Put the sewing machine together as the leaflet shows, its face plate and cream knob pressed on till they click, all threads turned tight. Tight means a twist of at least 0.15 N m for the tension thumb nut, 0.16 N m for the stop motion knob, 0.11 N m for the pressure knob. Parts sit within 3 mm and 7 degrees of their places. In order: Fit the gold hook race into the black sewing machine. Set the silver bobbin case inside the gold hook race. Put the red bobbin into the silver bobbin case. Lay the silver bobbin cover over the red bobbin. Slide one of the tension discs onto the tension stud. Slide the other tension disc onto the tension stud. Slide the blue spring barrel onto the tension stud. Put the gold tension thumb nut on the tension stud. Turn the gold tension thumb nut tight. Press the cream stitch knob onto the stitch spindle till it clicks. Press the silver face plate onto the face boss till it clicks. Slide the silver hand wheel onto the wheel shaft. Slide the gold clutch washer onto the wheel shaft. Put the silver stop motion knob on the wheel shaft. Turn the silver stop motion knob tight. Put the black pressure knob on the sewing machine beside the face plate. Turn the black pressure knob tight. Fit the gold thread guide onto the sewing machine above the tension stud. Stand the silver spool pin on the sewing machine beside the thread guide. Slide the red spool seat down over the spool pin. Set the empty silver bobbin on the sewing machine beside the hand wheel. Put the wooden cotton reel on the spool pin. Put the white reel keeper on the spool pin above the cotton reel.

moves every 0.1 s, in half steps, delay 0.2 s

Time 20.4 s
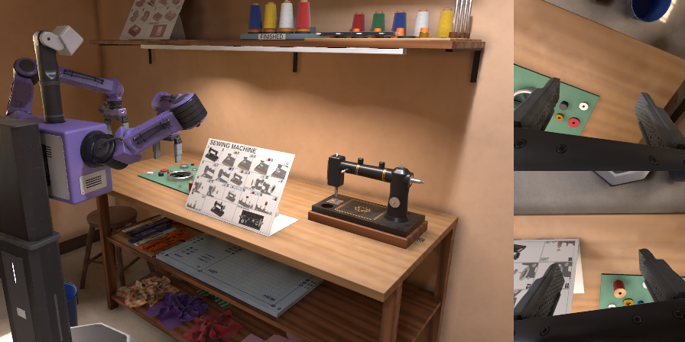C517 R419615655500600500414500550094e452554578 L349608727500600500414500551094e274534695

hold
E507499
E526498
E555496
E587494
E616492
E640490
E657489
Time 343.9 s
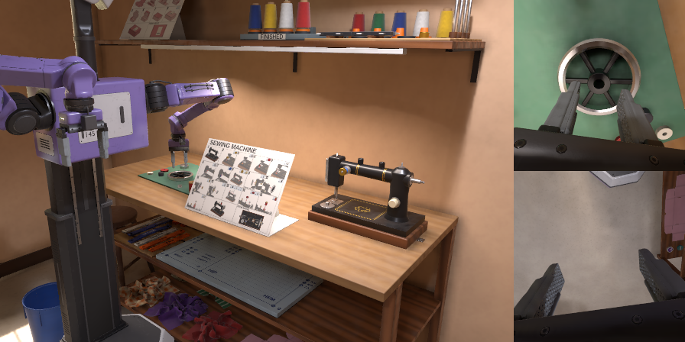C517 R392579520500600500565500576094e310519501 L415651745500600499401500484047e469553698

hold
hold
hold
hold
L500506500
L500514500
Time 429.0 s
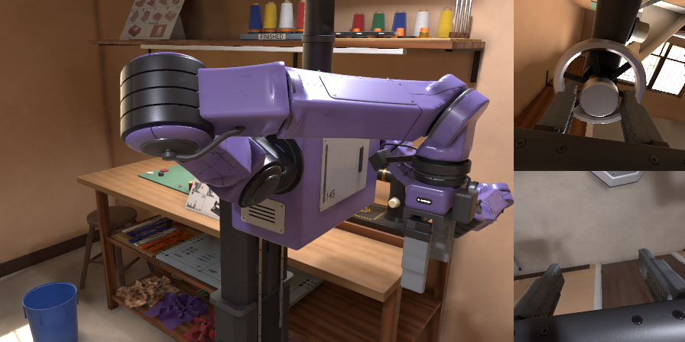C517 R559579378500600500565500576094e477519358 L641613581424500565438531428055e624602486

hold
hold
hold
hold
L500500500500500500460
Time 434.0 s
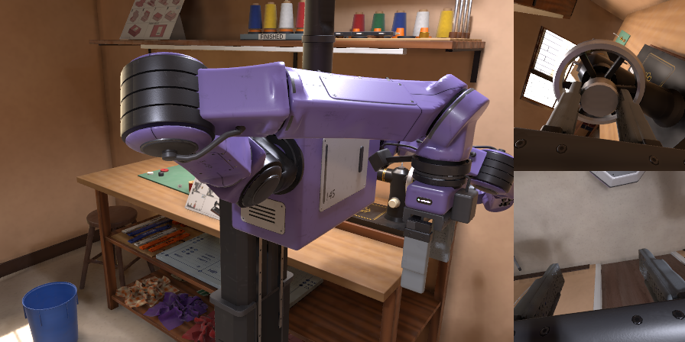C517 R559579378500600500565500576094e477519358 L640613581424500565519595523045e640575484

L500500500491500508500
L500500500485500513500
L500500500482500514500
L500500500486500512500
hold
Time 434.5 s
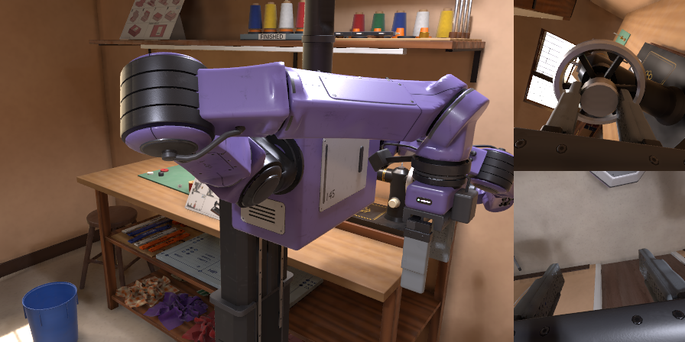C517 R559579378500600500565500576094e477519358 L640613581424500565515597517045e640574484

hold
hold
hold
hold
L500500500492500507500e498502499
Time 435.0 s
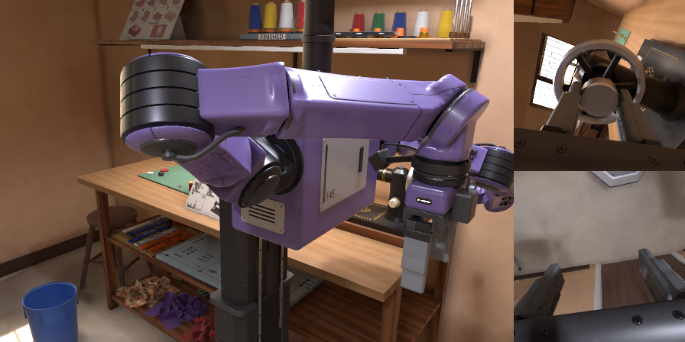C517 R559579378500600500565500576094e477519358 L640613581424500565512598515045e640573484

L500500500487500510500
L500500500482500514500
L500500500481500515500
hold
hold
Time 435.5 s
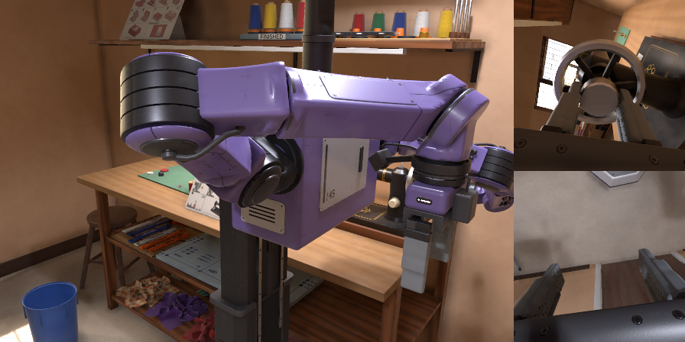C517 R559579378500600500565500576094e477519358 L640613581424500565507599508045e641573484

hold
hold
hold
hold
hold
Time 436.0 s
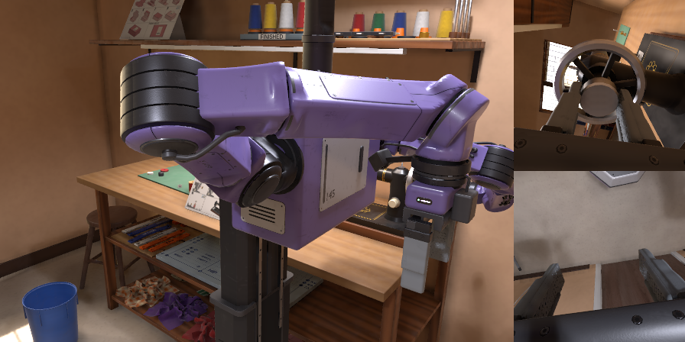C517 R559579378500600500565500576094e477519358 L640613581424500565505600506045e641572485

hold
hold
hold
hold
hold
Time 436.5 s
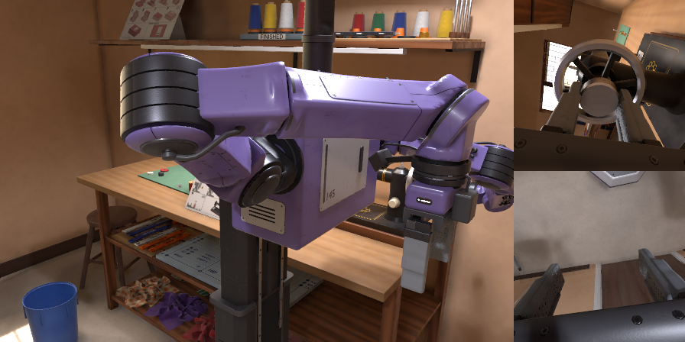C517 R559579378500600500565500576094e477519358 L640613581424500565505600506045e641572485

L500500500495500504512
hold
hold
L504500495
L510498490
